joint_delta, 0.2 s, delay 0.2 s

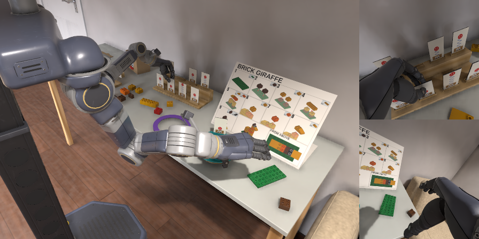R joints -1 24 72 121 28 -87 -37, 399 -469 198, 49 -4 -87, 77 -45 45, 96, tips 15 -12 123, 21 106 124, 4 106 125, -13 107 122, -28 104 102. L joints 3 33 12 77 15 -68 3, 641 226 96, 16 -37 -92, -97 -21 -9, 6, tips 15 -35 124, 24 -55 126, 6 -56 125, -10 -40 66, -21 -39 60. Torso joints 553. Camera -80 -779 710, 50 64 -58, 79 -61 1

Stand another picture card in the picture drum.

L499496500497501507499494t500494498i499505499m500503500r500500500l500500500
